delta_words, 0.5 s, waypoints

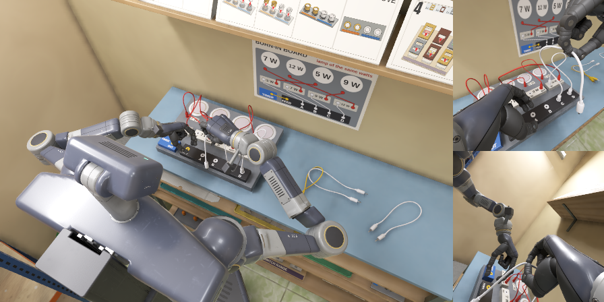R -157 938 688, -51 74 43, -56 -67 49, 0, tips 18 39 106, 19 51 108, 6 45 63, -11 43 56, -22 42 51. L -237 1051 718, 39 87 -31, -62 0 -78, 26, tips 15 -26 125, 24 -67 126, 6 -67 125, -10 -40 66, -21 -39 60. Base. Camera 1202, -8 83 55, 100 9 0

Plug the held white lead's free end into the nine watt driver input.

R left 20 up 1 away 14 cw 2 open 1t501507496i502493495m500500500r500500500l500500500 L right 0 tipaway 0t500500500i500500500m500500500r500500500l500500500 B500500500
